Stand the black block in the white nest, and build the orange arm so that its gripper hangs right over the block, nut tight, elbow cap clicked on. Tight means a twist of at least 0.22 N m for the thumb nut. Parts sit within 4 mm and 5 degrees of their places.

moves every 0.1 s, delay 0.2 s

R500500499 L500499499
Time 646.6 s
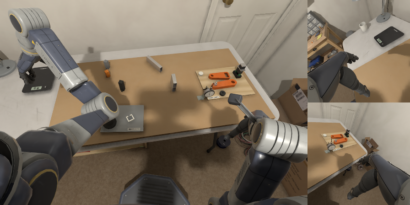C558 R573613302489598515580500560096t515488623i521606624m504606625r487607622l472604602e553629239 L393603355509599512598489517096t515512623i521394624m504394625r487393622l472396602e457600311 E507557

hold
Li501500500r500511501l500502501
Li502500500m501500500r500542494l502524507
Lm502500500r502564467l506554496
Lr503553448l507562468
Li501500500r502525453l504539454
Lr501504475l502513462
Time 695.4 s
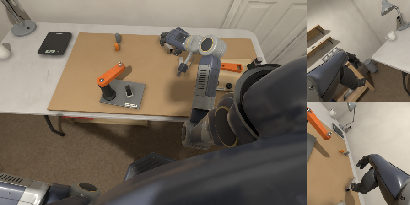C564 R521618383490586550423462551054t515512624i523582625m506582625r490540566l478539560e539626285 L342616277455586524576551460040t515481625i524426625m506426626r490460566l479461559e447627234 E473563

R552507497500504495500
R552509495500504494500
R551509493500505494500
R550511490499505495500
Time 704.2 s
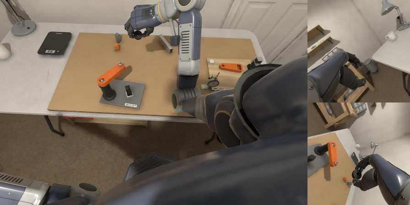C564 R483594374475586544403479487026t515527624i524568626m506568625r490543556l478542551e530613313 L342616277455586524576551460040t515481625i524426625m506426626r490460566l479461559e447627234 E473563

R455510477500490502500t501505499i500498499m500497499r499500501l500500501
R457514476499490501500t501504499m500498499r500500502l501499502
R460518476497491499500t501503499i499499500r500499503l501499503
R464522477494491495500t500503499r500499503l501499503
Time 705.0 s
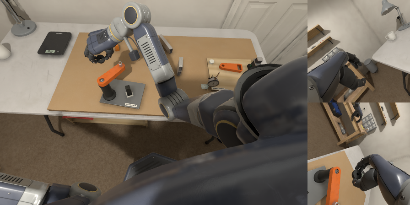C564 R445609355474594523409484463028t515526624i524568626m506568625r490542560l479540554e517612309 L342616277455586524576551460040t515481625i524426625m506426626r490460566l479461559e447627234 E473563

R490524494490495487500t501509498i500496499l500501498
R493526495490496487500t501507498i499497499m500496498
R495525497492497490500t500505499i499498499m500497499
R498522499495499493500r500500501l501500501
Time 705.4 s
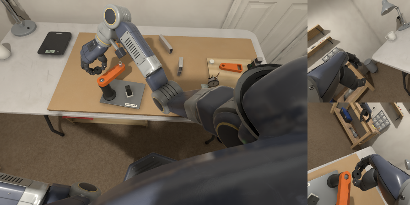C564 R441619351490599508410494458027t515526624i525568625m506568626r490542557l478541552e513608312 L342616277455586524576551460040t515481625i524426625m506426626r490460566l479461559e447627234 E473563

R500515499497500496500t501507499i499497500m500496499
R501506499t501511498i499495499m500495498
Rm500494498r500500499l500500499
Rt501510498m500495498
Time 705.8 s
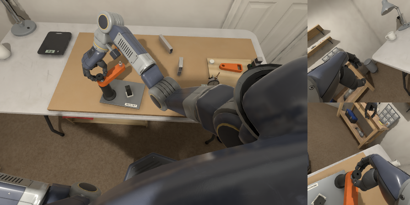C564 R440628351500600500410500456027t515526624i524568625m506568626r490542558l479541553e511605314 L343616277455586524576551460040t515481625i524426625m506426626r490460566l479461559e447627234 E473563

Rt501508498i500496499m500496499r500501498
Rt500507499i500497500
Rt500506499m500497499
R501499500r500499501l500500501
R502499500t500505499i499498499
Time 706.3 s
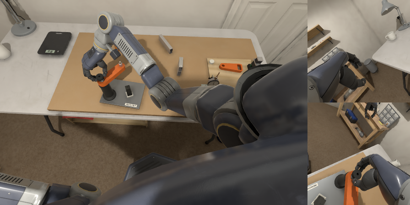C564 R440628351500600500410500456027t515526624i524568625m506568625r490543556l478541551e511605314 L342616277455586524576551460040t515481625i524426625m506426626r490460566l479461559e447627234 E473563

Rt500504499i499499499m500498499r500499502l500499502
Rt500503499r500499503l501499502
Rr500499503l501499503
Rt501507498i500497499m500496499
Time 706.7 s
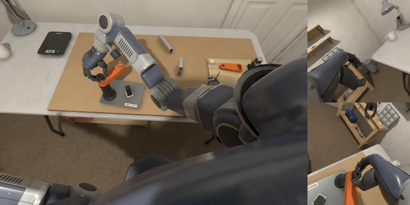C564 R440628351500600500410500456028t515525625i524568625m506568625r490542558l478541552e511605314 L342616277455586524576551460040t515481625i524426625m506426626r490460566l479461559e447627234 E473563

R500501500t501512497i500495499m500494498r499500499l500501500
R500503501t502515497i499493499m500493498r499501498l500501498
R501503501t502516496i499492499m500492498r500501497
R501503500l500501498
